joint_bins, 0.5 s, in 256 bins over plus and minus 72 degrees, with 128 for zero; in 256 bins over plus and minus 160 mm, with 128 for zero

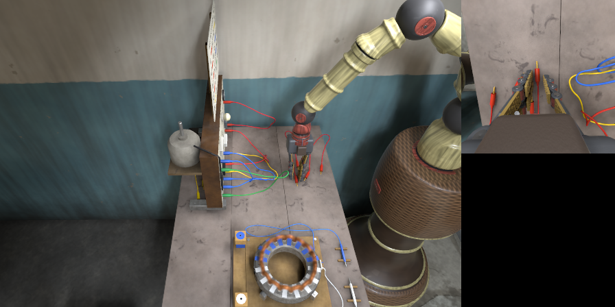R joints 6 15 41 94 19 34 -113, 544 -2 24, 0 18 -98, 100 2 0, 23. Torso joints 229. Base. Camera 764 782 984, 3 -68 -73, -100 -1 -3

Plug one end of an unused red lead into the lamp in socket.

128 128 128 128 128 128 128 0 128 128 128 128
